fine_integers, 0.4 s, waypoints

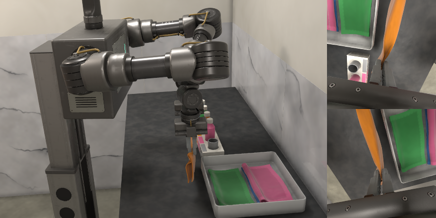R 381 -103 186, 2 0 -100, 100 8 2, 6. L 368 71 186, 2 0 -100, -100 -8 -2, 5. Base. Camera 433 -1333 855, -11 92 -38, 99 10 -5
38124,-10341,18625,21237,22949,280,636,36814,7131,18613,-23003,21181,-205,529,0,0,0

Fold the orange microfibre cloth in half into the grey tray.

44445,-12247,18756,20577,23259,770,709,42302,5202,18846,-23140,20571,-649,0,0,0,0
